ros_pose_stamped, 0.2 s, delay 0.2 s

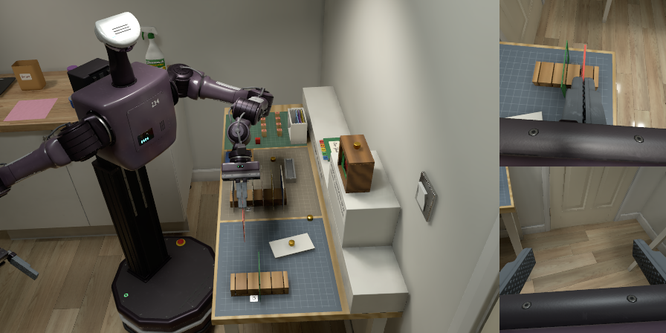R 289 -619 1080, 87 16 -46, 30 -92 25, 110. L 550 -73 1042, 43 -61 -67, -81 -58 0, 1. Base. Camera 1110 -780 1879, -47 63 -61, 82 56 -5
right_pose: {position: {x: 0.2886, y: -0.6187, z: 1.0798}, orientation: {x: 0.833, y: 0.196, z: 0.517, w: 0.028}}
right_gripper: {position: 0.1100}
left_pose: {position: {x: 0.5502, y: -0.0733, z: 1.0420}, orientation: {x: 0.811, y: -0.419, z: 0.363, w: 0.185}}
left_gripper: {position: 0.0008}
base: {forward: 0.0000, left: 0.0000, turn_left: 0.000}

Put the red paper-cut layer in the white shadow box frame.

right_pose: {position: {x: 0.2885, y: -0.6193, z: 1.0794}, orientation: {x: 0.833, y: 0.196, z: 0.517, w: 0.029}}
left_pose: {position: {x: 0.5196, y: 0.0223, z: 1.0411}, orientation: {x: 0.812, y: -0.420, z: 0.361, w: 0.186}}
left_gripper: {position: 0.0000}
base: {forward: 0.0000, left: -0.0001, turn_left: 0.000}
